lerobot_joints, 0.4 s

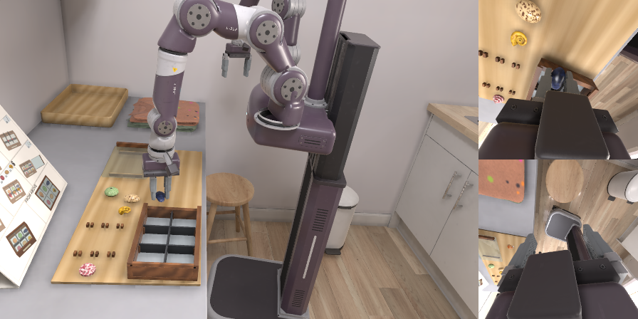R joints 47 3 17 131 1 29 8, 237 -378 1076, 0 0 -100, -83 -56 0, 94. L joints 23 33 37 102 8 7 -96, 357 308 890, 1 -1 -100, -92 -40 -1, 27. Torso joints 801. Base. Camera 118 1144 1488, 3 -88 -47, -99 -10 12
{"right_j1.pos": 47.4, "right_j2.pos": 3.4, "right_j3.pos": 17.0, "right_j4.pos": 130.7, "right_j5.pos": 0.5, "right_j6.pos": 28.9, "right_j7.pos": 8.0, "right_grip.pos": 100, "left_j1.pos": 22.6, "left_j2.pos": 33.4, "left_j3.pos": 36.8, "left_j4.pos": 102.4, "left_j5.pos": 7.5, "left_j6.pos": 7.0, "left_j7.pos": -96.5, "left_grip.pos": 29, "t1.pos": 800.9, "forward.pos": 0.0, "left.pos": 0.0, "turn_left.pos": 0.0}

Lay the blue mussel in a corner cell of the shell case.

{"right_j1.pos": 47.4, "right_j2.pos": 3.4, "right_j3.pos": 17.0, "right_j4.pos": 130.8, "right_j5.pos": 0.3, "right_j6.pos": 28.9, "right_j7.pos": 8.2, "right_grip.pos": 100, "left_j1.pos": 30.8, "left_j2.pos": 36.1, "left_j3.pos": 37.7, "left_j4.pos": 97.7, "left_j5.pos": 7.2, "left_j6.pos": 8.1, "left_j7.pos": -118.2, "left_grip.pos": 27, "t1.pos": 800.9, "forward.pos": 0.0, "left.pos": 0.0, "turn_left.pos": 0.0}
